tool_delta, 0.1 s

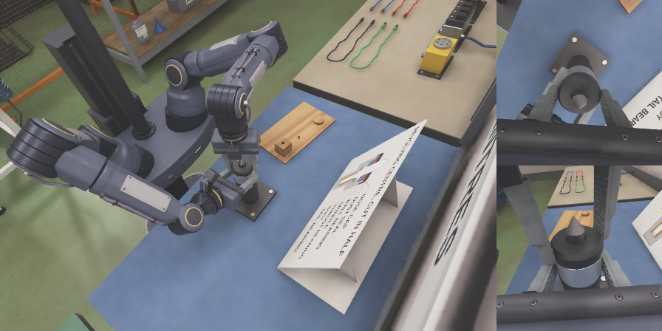R -108 699 498, 55 34 76, 81 0 -59, 58. L -108 658 499, -1 100 0, 99 1 -12, 59. Base. Camera 832, -11 79 60, 99 14 0

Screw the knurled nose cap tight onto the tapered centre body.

R501500500500501499511 L500500499500500501515 B500500500
